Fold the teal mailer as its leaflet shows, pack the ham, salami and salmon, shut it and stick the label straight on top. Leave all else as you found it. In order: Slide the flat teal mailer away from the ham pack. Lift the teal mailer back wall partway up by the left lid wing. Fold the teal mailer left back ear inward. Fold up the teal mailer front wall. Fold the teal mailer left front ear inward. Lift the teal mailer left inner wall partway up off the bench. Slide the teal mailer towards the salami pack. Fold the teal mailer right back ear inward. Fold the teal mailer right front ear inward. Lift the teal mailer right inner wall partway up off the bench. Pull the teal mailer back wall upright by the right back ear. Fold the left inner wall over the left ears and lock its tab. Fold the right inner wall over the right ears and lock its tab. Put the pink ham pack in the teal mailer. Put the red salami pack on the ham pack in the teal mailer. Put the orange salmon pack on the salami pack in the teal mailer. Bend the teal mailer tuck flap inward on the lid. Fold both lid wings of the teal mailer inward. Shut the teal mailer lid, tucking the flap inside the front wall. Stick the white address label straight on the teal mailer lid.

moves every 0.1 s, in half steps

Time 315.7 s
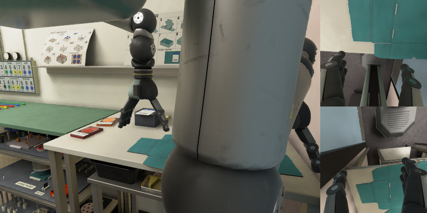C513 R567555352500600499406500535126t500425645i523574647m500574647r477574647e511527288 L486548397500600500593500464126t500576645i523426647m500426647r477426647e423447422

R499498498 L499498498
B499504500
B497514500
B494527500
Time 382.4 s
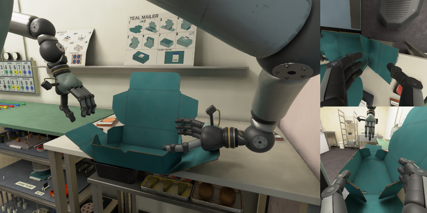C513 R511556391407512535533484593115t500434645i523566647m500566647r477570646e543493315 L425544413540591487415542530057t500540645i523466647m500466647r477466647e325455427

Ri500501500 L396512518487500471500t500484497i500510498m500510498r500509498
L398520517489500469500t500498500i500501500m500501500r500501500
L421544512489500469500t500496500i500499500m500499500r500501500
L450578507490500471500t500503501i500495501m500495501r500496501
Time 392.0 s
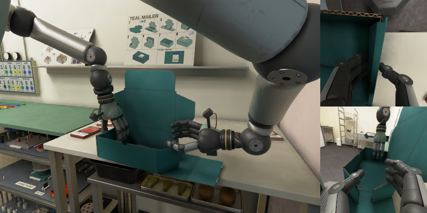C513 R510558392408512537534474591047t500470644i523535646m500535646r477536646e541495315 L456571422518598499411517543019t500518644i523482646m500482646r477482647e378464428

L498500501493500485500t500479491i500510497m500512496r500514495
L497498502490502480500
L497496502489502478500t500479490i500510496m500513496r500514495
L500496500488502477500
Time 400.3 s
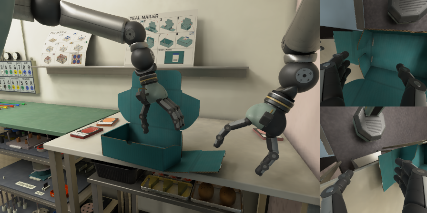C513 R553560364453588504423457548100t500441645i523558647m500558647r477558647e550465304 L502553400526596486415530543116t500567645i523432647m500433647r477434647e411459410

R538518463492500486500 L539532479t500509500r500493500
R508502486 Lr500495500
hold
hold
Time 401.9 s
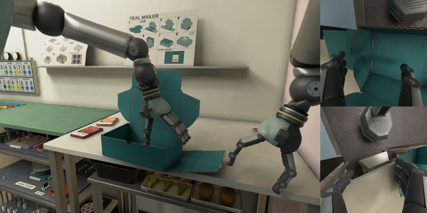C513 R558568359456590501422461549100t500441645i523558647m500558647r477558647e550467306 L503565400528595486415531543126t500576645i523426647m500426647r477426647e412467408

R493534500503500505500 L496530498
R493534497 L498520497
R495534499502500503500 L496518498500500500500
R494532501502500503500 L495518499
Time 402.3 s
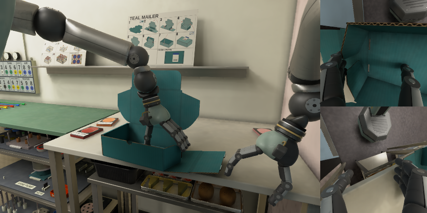C513 R558576359453588503424458549100t500441645i523558647m500558647r477558647e550471310 L503570400528595486415531543126t500576645i523425646m500426647r477426647e413470407

R494520501
hold
L495512499
Li500502501
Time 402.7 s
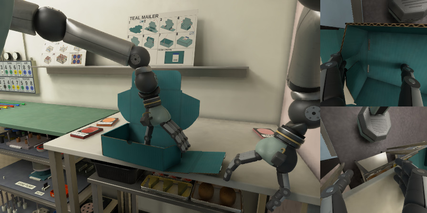C513 R557579359452588503424457548100t500441645i523558647m500558647r477558647e549472311 L503570400526596487415530543126t500576645i523425646m500426647r477426647e414470406

hold
Li500503501
R497496502
R497494502
R496496500 Li500503501
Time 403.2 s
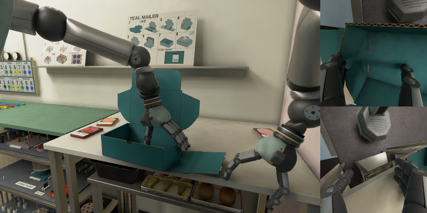C513 R557579360452588503424457548100t500441645i523558647m500558647r477558647e549472311 L503570400526596487415529543126t500576645i523425646m500426647r477426647e414470406

Lt500500499
Li500503501
hold
Lt500499500i500503501
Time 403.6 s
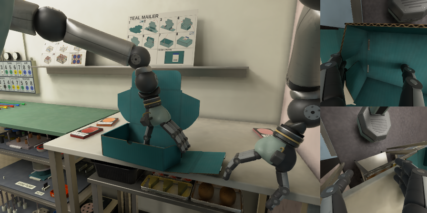C513 R557579360452588503424457548100t500441645i523558647m500558647r477558647e549472311 L503570400526596487415529543126t500576644i523426646m500426647r477426647e414470406

L493510500497500495500t500495501i500501501m500504500r500504500
L491508501t500493501m500505500r500505500
L488508500496500493500
L490508499495500491500t500498501m500498500r500499500
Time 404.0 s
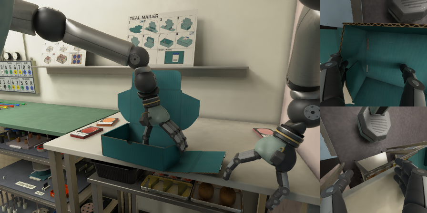C513 R557579360452588503424457548100t500441645i523558647m500558647r477558647e549472311 L502570400527595487415530543124t500573644i523424646m500431647r477431647e413470407

L490508499t500494503i500505502m500500501r500501501
L490510499496500493500t500494503i500506502m500502501r500502501
Lt500494502i500505501
L493510497496500493500
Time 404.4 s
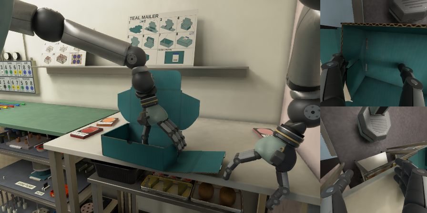C513 R557579360452588503424457548100t500441645i523558647m500558647r477558647e549472311 L501570401528595486415531542120t500569646i523429648m500431648r477431647e411470409

hold
Lr500502500
Rt500501500m500499500r500501500 Lt500496501i500501500m500501500
R490498503504500500500t500504500i500496500m500496500r500498500 Lt500494501i500502500m500502500r500503500
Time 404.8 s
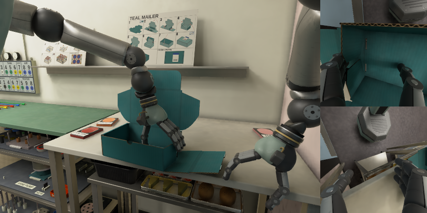C513 R557579360452588503424457548100t500441645i523558647m500558647r477558647e549472311 L501570401528595486415531542118t500568646i523430648m500432648r477432648e411470409

R480500510510500501500t500505500i500495500m500495500r500496500 Lt500493502i500503501m500503500r500503501
R474500511513500499500i500495500 Lt500492502i500504501m500503500r500503501
R472500515515500498500t500501500i500499500m500499500r500501500 Lt500490502i500504501m500503500r500504501
R472490512510502505500t500506500i500496500m500496500r500497500 Lt500489502i500504501
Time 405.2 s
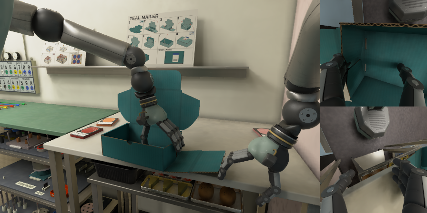C513 R553579362453588511423454544088t500445645i523553647m500550647r477555647e550472304 L500570401528595486415531542113t500567646i523433648m500436648r477435648e411470409

R472472512502502515500t500517500i500490500m500493500r500491500 Lt500488502i500504501m500503501r500504501
R475462513498502520500t500529498i500484500m500487500r500485500 Lm500502500r500503500
R474460511496502521500t500528496i500484499m500487499r500484499 Lt500494501i500502500m500500499r500501500
R474460511501504518500t500516497r500489499 Lt500497500i500500499r500499499
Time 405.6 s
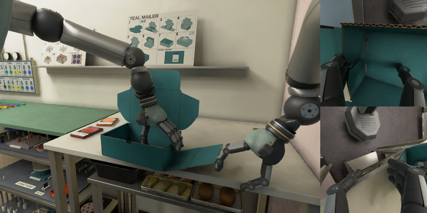C513 R548572364442580512431443546052t500468644i523539646m500537646r477541647e550471306 L500570401528595486415532542107t500563646i523435648m500439648r477438648e410470409

R471462513511502514500t500517495i500488499m500489499r500485498 Lt500498500m500498499
R469462511517502509500t500487502i500503501m500505501r500501500 L500506496495500487500t500499500i500499499m500498499r500498499
R471460513518502503500t500485503i500504501r500503501 L495500499489500478500t500503500i500497499m500496499r500496499
R460456519519502500500t500487503i500503501m500507501r500503501 L489494502485500472500t500505499i500496499m500494499r500494499
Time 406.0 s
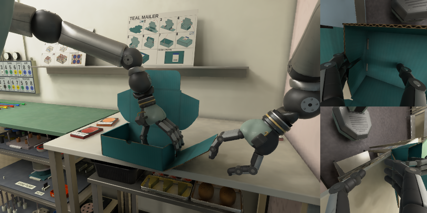C513 R542564367437574522436434540049t500468644i523535647m500535647r477535646e550469298 L500569401533593484417537541112t500566645i523434647m500436647r477435647e406471413

R449454528524500502500t500496501i500499500m500502501r500499500 L486494504483500468500t500506499i500496499m500494499e425526545
R441458531522500501500t500498500i500501500m500502500r500500499 L485494502484500470500t500506500m500496500
R435462532i500501500r500501500 L485494502484500470500t500506499
R451472523m500501500 L489498502488500477500t500507499i500499500r500499500
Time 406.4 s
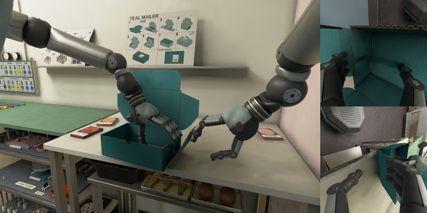C513 R530555374437571531437429532057t500463645i523536647m500538647r477535646e549466289 L499566402550583475426556537121t500568646i523431646m500430646r477431647e392475421

R476486510 L491504501t500507498
Rm500499500 L496508498
Lt500508497
Lt500508497
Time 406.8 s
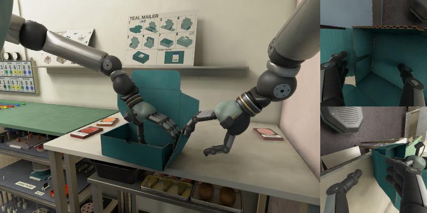C513 R527553376437571532437429532057t500462645i523536647m500537647r477536647e549466288 L498565402554580474428560536122t500569646i523430646m500430647r477430647e389476422

Lt500508497
hold
R496500500m500499500 Lt500508497
Lt500509497
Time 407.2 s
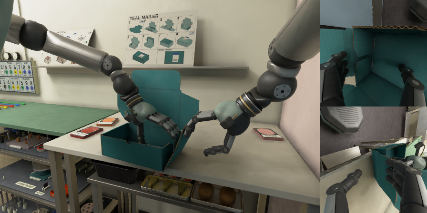C513 R527553376436570532437429532057t500462645i523536647m500537647r477536647e549466288 L498565402554580474428560536122t500570645i523430646m500430647r477430647e389476422

Rm500499499
Lt500509497
Lt500509497
R502504499 Lt500509497
R519518489 L493510500498500497500
R537534480 L493508500t500502499i500503500m500502500r500502500
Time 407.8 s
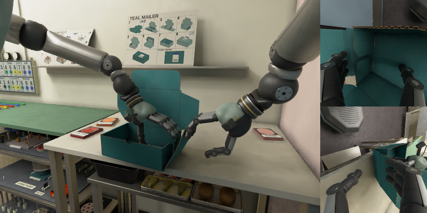C513 R528554375436570532437429531055t500462645i523536647m500535646r477536647e549466289 L499565402554580474428560536123t500571645i523430646m500430647r477430647e389476422

R546540475500502500500m500501501 L495498499t500496500i500506500m500505500r500506500
R541536480 L495486499t500492500i500509500m500508500r500509500
R528524497 L498474497t500489500i500510500m500510500r500510500
R515508514 L493472500t500491500i500510500m500511500r500510500
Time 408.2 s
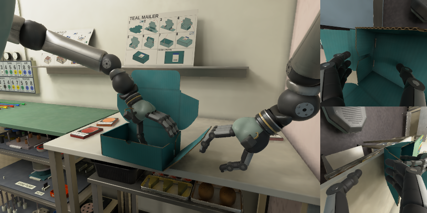C513 R538563372436570532438429532056t500462645i523536647m500536647r477536647e549469292 L498563402555579473429561535107t500563645i523440647m500439647r477439647e387475423

R511502522 L476486507t500493500i500511500m500511500r500510500
R512500523e500504535 L463498515501500502500t500495499i500511500m500511500r500511500
R513502522e502502538 L457504519504500511500t500494499i500511500m500511500r500511500
R513502522 L457504519511502522500t500493499i500511500m500511500r500512500
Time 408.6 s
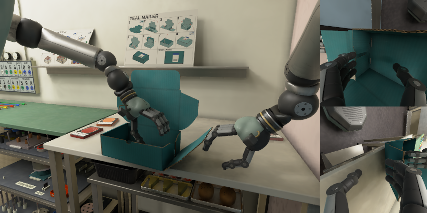C513 R541564377437570532437429532056t500462645i523536647m500536647r477536647e550470298 L492562405552581474427558536086t500556645i523453646m500452647r477452647e383473425

R512504521 L462504514515502528500t500492500i500505500m500505500r500505500
R512504516 L463506513517500532500t500491500i500505500m500505500r500505500
R503500510 L463510515517500532500t500490500r500503500
L464516517515500533500t500499500i500502500m500502500r500502500e559468474
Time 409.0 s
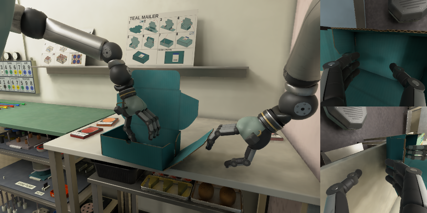C513 R544565380436570532437429532056t500462645i523536647m500536647r477536647e550471304 L483564409532593484417536542070t500547645i523460647m500459647r477459647e390465423

L464522514515500533500t500490499i500508499m500507499r500508499
L469526514518500534500t500499500i500501500m500501500r500501500
R499498498 L472530512518500534500t500497500
L477530509516500530500t500499500
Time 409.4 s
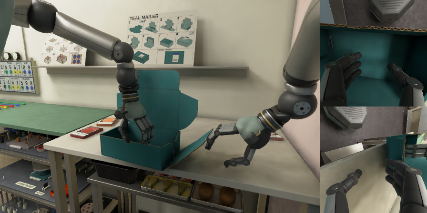C513 R544565380437570532437429532056t500462645i523536647m500536647r477536647e550471303 L477569413511599495411512545062t500542645i523463646m500462646r477463646e404462415

L486526504509500518500
L493522500
L495520499t500499500
L495518499
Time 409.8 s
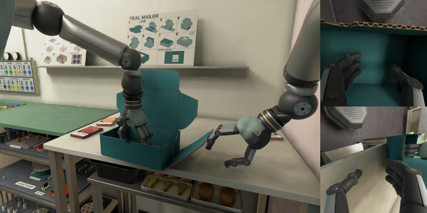C513 R544565380437570532437429532056t500462645i523536647m500536647r477536647e550471303 L475575413500600500411500545063t500541645i523462646m500461647r477461646e409465411

L497510499
L497510499
hold
hold
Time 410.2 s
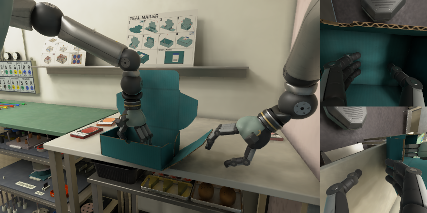C513 R544565380437570532437429532056t500462645i523536647m500536647r477536647e550471304 L475576413501600499411501545062t500541645i523462646m500462646r477462646e409466411

Li500499500
Li500498501r500498501
hold
R499498498 Lm500499501
Lt500499501
Lm500498501
hold
Ri500499500m500499500 Lt500499500i500498501
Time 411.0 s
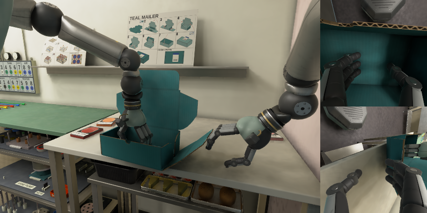C513 R544565380437570532437429532056t500462645i523536647m500536647r477536647e550471304 L475575413500600499411501545062t500541645i523462647m500461647r477462647e409466411

R491488505
R477474512t500506499i500497499m500497499r500497499 Li500497500r500498500
R468462517t500513498i500494499m500493499r500493499
R468460517t500520495i500490498m500490498r500489498 Lr500497500
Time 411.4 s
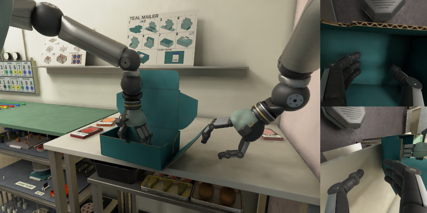C513 R539559383437570532437429532044t500470644i523531646m500532646r477532646e550470302 L475575414500600499411501545062t500541645i523461647m500461647r477461646e409466411

R461462524t500516496m500491499r500491499 Lt500499500
R450466533t500492502i500504501m500503501r500503501
R449474535r500507502 Lr500498501
R456486531i500509502
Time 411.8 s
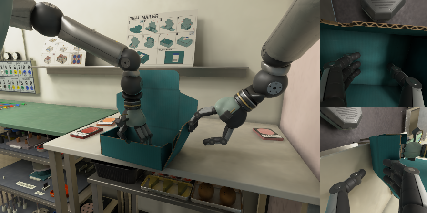C513 R531553389437571532437429532041t500471644i523530646m500530646r477531646e550468301 L475576414500600499411501545062t500541645i523461646m500461647r477460646e409466411

R461492528i500506501 Li500498501
R464494526r500501500
R456496528500500496500
R443500534497500490500 Lt500499499
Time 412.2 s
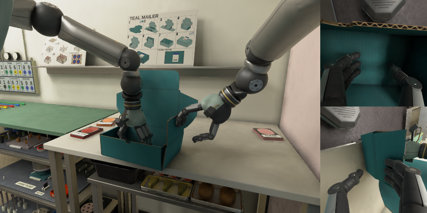C513 R521552396438572532436431532049t500466645i523535647m500532647r477533647e550469304 L475575414501600499411501545062t500541645i523461647m500461647r477461647e409466411

R443502534495500487500 Lm500498500
R457504533491500482500i500501500 Li500499500
R471506529489500478500i500501500e497494549 Lt500501500
R479508527488500477500
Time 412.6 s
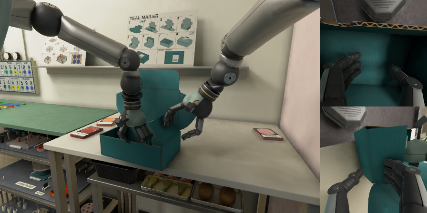C513 R513553402448582526427442537049t500465645i523533646m500532647r477533647e549470311 L475576414501600499411501545061t500540644i523461646m500461646r477461647e409466411

R485506518491500482500 Lm500497500
hold
R498500501498500497500m500501500
Ri500501501 Lt500501501
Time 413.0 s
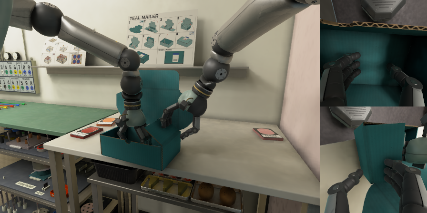C513 R512554404453585523424448538050t500465645i523534646m500533647r477533647e549469316 L475576413501600500411501545063t500540644i523461646m500460646r477461647e409466411

Lm500499501
hold
R487506505502502487500
R475512513503502475500t500499500i500501500m500501500
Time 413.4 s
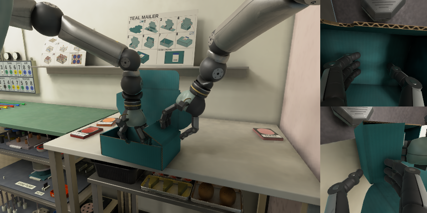C513 R511555405459588524421452538050t500465645i523533647m500533647r477533647e549469317 L475575413501600500411501545063t500540645i523461646m500460647r477461647e409466411

R473514514501500474500t500497500i500504500m500503500r500503500 Lt500501500i500499501m500500501
R482514509495500480500i500505500
R488516503492502484500i500505500 Lt500502500
R491516501493502485500r500501500
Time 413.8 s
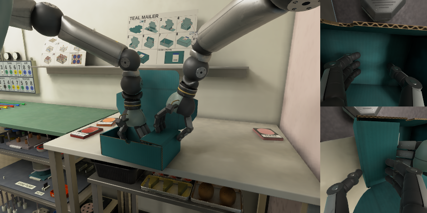C513 R508558406472594521415465540055t500463645i523537647m500536647r477536647e548469323 L475575413501600499411501545063t500540645i523461647m500460647r477461647e409466411

R493518500495502487500t500499500i500503500m500501500r500501500 Lm500501500r500497500
R494518501495500487500t500499500
R496518500495500487500
R495518503496502489500t500501500m500499500r500499500 Lm500501500
